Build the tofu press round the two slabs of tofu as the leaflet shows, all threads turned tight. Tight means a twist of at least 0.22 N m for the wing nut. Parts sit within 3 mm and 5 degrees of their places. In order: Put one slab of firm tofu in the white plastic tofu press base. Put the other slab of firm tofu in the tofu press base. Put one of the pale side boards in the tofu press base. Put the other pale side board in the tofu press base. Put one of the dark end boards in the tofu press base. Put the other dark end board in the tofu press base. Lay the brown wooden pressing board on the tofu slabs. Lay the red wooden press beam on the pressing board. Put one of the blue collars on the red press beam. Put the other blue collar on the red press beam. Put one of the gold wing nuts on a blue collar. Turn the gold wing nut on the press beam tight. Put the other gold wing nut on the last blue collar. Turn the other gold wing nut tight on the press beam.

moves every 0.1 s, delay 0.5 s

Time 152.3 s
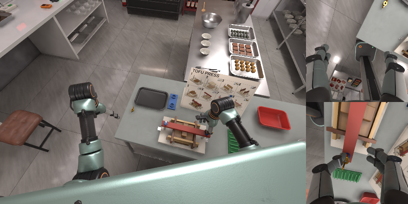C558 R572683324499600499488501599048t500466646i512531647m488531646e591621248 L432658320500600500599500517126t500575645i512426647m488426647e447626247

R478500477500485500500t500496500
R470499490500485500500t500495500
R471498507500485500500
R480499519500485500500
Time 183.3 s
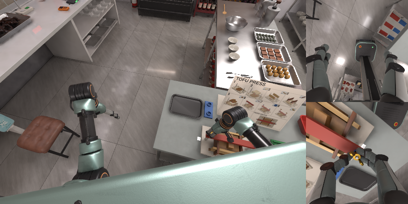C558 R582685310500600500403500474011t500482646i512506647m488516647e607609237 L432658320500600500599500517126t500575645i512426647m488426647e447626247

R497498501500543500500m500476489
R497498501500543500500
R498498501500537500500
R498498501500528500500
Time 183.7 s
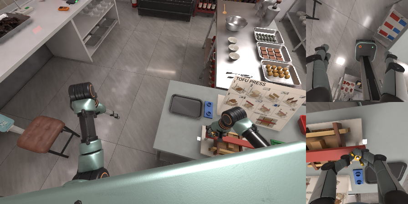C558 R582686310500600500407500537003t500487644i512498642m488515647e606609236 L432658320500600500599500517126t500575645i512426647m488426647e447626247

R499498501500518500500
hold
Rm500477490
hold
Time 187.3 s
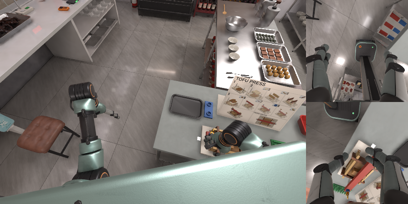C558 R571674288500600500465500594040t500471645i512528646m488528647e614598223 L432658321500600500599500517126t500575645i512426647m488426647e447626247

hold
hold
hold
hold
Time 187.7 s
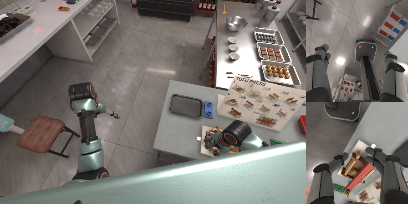C558 R571674288500600500465500594040t500471645i512528646m488528647e614598223 L432658321500600500599500517126t500575645i512426647m488426647e447626247

hold
hold
hold
hold
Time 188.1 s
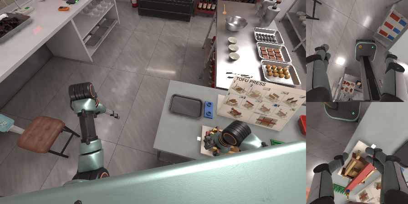C558 R571674288500600500465500594040t500471645i512528646m488528647e613599223 L432658321500600500599500517126t500575645i512426647m488426647e447626247

hold
hold
hold
hold
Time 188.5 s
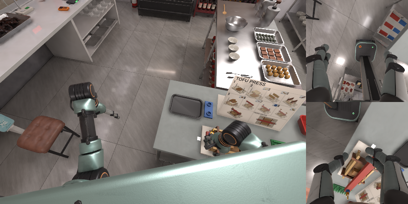C558 R571674288500600500465500594040t500471645i512528646m488528647e613599223 L432658321500600500599500517126t500575645i512426647m488426647e447626247

hold
hold
hold
hold
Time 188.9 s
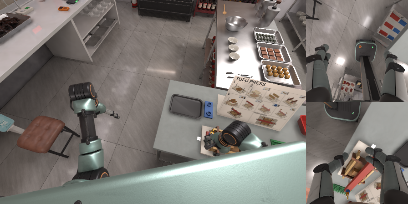C558 R571674288500600500465500594040t500471645i512528646m488528647e613599223 L432658321500600500599500517126t500575645i512426647m488426647e447626247

done
